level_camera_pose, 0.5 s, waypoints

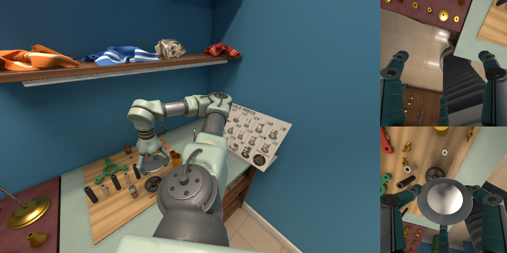R -154 432 388, 0 100 0, 53 0 -85, 84, tips 0 -55 147, 42 23 147, -41 24 146. L -422 298 -19, 0 100 0, 10 0 99, 142, tips 0 82 147, 71 -41 147, -71 -41 147. Base. Head -84 32. Camera 623, 0 53 85, 100 0 0
R461608347500600500553500415084t500500500i500500500m500500500 L395574245500600500510500599142t500500500i500500500m500500500 B500500500 E500500

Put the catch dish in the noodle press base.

R493595373500600500566500425069t500506500i494494499m503497500
